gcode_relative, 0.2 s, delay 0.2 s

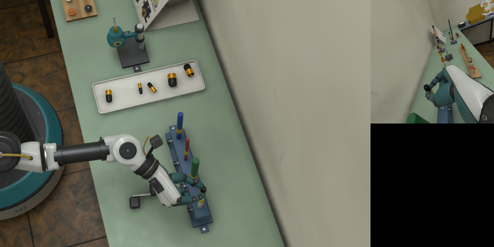R 480 -761 190, 81 -29 -51, -34 -94 -1, 3, tips 17 33 124, 17 57 125, 7 45 62, -10 43 56, -22 42 51. Base. Camera 155 -1171 1708, 23 36 -91, 88 -47 4

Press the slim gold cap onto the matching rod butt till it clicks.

G91 G1 X0.3 Y-0.2 Z3.5 A0.0 B0.0 C0.0 S0.0
